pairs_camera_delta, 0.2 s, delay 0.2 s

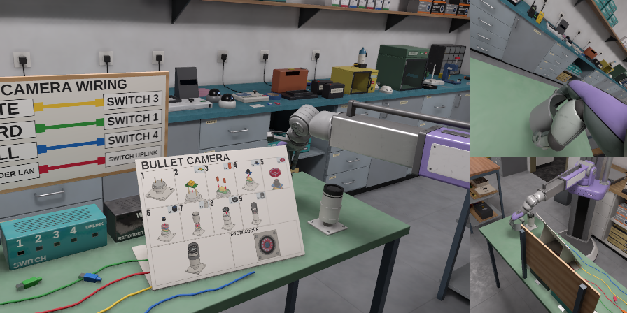R 139 52 1308, -8 93 35, -13 -36 92, 54, tips 16 10 123, 21 79 123, 4 79 123, -13 73 120, -28 74 108. Base. Camera 604, 8 -94 -35

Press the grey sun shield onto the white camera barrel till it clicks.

position x=+69 y=-14 z=-55 rotation rx=-2.4 ry=+27.8 rz=+10.1 grip=-15 thumb thumb_x=-2 thumb_y=+20 thumb_z=-4 index index_x=+0 index_y=-10 index_z=-1 middle middle_x=+0 middle_y=-15 middle_z=-3 ring ring_x=+0 ring_y=+0 ring_z=+0 little little_x=+0 little_y=+0 little_z=+0 | base forward=+0 left=+0 turn_left=+0.0
